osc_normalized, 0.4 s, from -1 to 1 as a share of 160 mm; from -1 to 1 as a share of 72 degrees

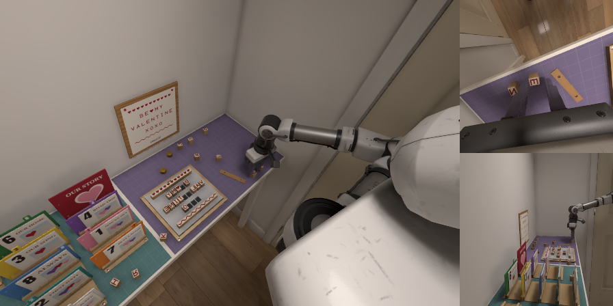R 587 -171 58, 0 0 -100, -10 100 0, 32. Base. Camera 218 287 780, 50 -43 -75, -52 -85 14

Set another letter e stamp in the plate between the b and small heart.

[0.000, -0.020, -0.033, 0.000, 0.003, -0.021, 0.42, 0.000, 0.000, 0.000]
